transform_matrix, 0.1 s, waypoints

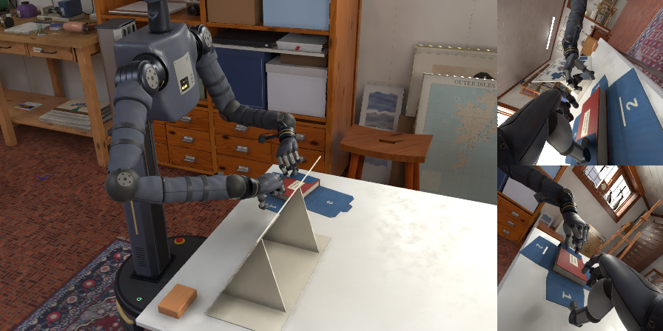R 457 -145 783, 22 40 -89, 43 78 46, 39, tips 15 10 115, 15 84 116, 6 43 74, -10 40 66, -22 39 60. L 483 -11 789, 44 -41 -80, 9 91 -41, 41, tips 13 -8 113, 15 -84 116, 6 -44 74, -10 -40 66, -21 -39 60. Base. Camera 830 -1519 1666, -28 84 -47, 96 29 -4
right matrix: -0.877 0.426 0.223 0.457 0.481 0.779 0.402 -0.145 -0.003 0.460 -0.888 0.783; gripper: 0.039; thumb: 0.015 0.010 0.115; index: 0.015 0.084 0.116; middle: 0.006 0.043 0.074; ring: -0.010 0.040 0.066; little: -0.022 0.039 0.060
left matrix: -0.896 0.088 0.435 0.483 -0.109 0.906 -0.408 -0.011 -0.430 -0.413 -0.803 0.789; gripper: 0.041; thumb: 0.013 -0.008 0.113; index: 0.015 -0.084 0.116; middle: 0.006 -0.044 0.074; ring: -0.010 -0.040 0.066; little: -0.021 -0.039 0.060
base: 0.000 0.000 0.000

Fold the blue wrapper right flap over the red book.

right matrix: -0.883 0.414 0.222 0.457 0.469 0.784 0.406 -0.145 -0.006 0.463 -0.886 0.767; thumb: 0.015 0.010 0.114; index: 0.015 0.083 0.115; little: -0.021 0.040 0.059
left matrix: -0.903 0.080 0.423 0.484 -0.114 0.903 -0.413 -0.010 -0.415 -0.421 -0.806 0.784; gripper: 0.049; thumb: 0.018 0.000 0.114
base: 0.001 0.000 0.001
